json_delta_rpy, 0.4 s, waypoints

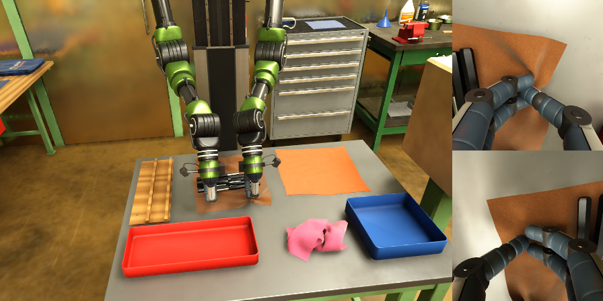R 604 -16 872, -5 -1 -100, -99 -15 5, 0, tips 0 -7 144, 12 6 146, -12 6 146. L 587 112 872, -4 0 -100, 99 15 -4, 0, tips 0 -1 143, 12 -2 146, -12 -1 146. Base. Camera 1395 76 1560, -84 -4 -54, -3 100 -4

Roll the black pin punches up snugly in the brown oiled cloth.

{"right": {"position": {"x": 5.6, "y": 0.2, "z": 1.8}, "rotation": {"roll": 0.0, "pitch": 0.7, "yaw": 0.0}, "grip": 0.15, "thumb": {"thumb_x": 0.0, "thumb_y": -12.6, "thumb_z": 1.4}, "index": {"index_x": 0.0, "index_y": 12.3, "index_z": 0.9}, "middle": {"middle_x": 0.0, "middle_y": 12.6, "middle_z": 0.8}}, "left": {"position": {"x": 0.2, "y": 0.1, "z": -0.1}, "thumb": {"thumb_x": 0.0, "thumb_y": -20.9, "thumb_z": -13.9}, "index": {"index_x": 0.0, "index_y": 19.3, "index_z": -10.8}, "middle": {"middle_x": 0.0, "middle_y": 18.3, "middle_z": -10.3}}, "base": {"forward": -0.1, "left": 0.2, "turn_left": 0.0}}
